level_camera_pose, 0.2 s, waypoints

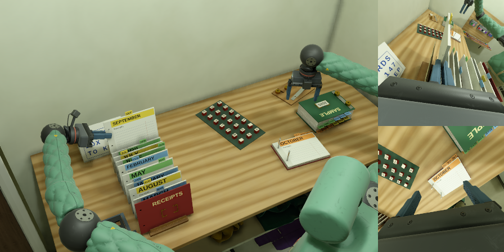R 468 1130 1330, 0 100 0, 100 0 -9, 102. L -323 1157 1138, 87 34 34, 43 -21 -88, 5. Base. Camera 1388, 0 70 72, 100 1 0
R617782583500600500600500491102 L419789535587534534543479412005 B500500500

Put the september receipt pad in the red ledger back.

R617783583 L420778537588533534543478412000
